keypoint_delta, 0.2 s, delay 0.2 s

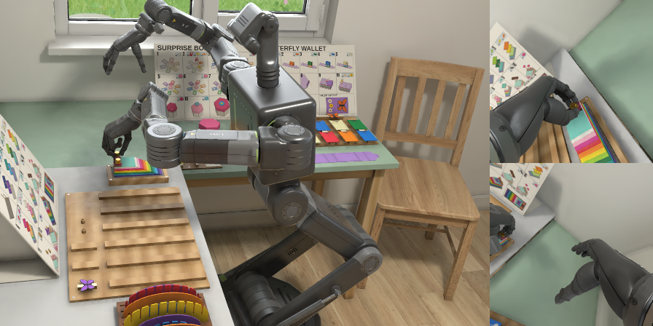R -309 806 1929, 0 100 0, -94 0 -33, 96, tips 15 -12 123, 21 106 124, 4 106 125, -13 107 122, -28 104 102. L -297 986 1703, 0 100 0, 98 0 19, 8, tips 16 -35 124, 24 -59 125, 6 -58 126, -9 -40 62, -21 -40 56. Base. Camera 1060, 5 50 86, 99 -10 0

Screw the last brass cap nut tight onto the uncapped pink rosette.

R500500499500500500500500500 L500501497489501484512501519t500491497i499506498m500505498r500500496l500499497 B500500500
